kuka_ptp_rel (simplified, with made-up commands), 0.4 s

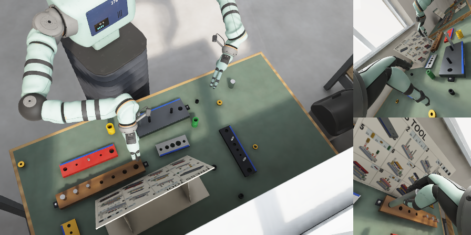R joints 70 60 -67 103 81 -106 127, 543 -257 172, 0 0 -100, 83 -56 0, 12, tips 13 25 104, 20 50 105, 5 51 105. L joints 50 67 -50 93 135 -49 -33, 514 198 177, 6 -37 -93, -48 80 -35, 81, tips 13 10 103, 18 -89 104, 3 -90 105. Torso joints 325. Base. Camera 896 -439 1229, -30 33 -89, 68 73 4

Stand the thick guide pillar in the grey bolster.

R: PTP_REL {A1 5.35, A2 -7.96, A3 -1.71, A4 4.10, A5 4.26, A6 -6.27, A7 4.93}
R: GRIP(0.2)
R: SET_thumb({thumb_x 0.1, thumb_y 0.4, thumb_z 0.0})
R: SET_index({index_x -0.1, index_y -0.9, index_z 0.1})
R: SET_middle({middle_x 0.1, middle_y -1.0, middle_z -0.5})
L: PTP_REL {A1 -4.39, A2 2.32, A3 2.16, A4 -0.12, A5 0.37, A6 2.35, A7 -1.94}
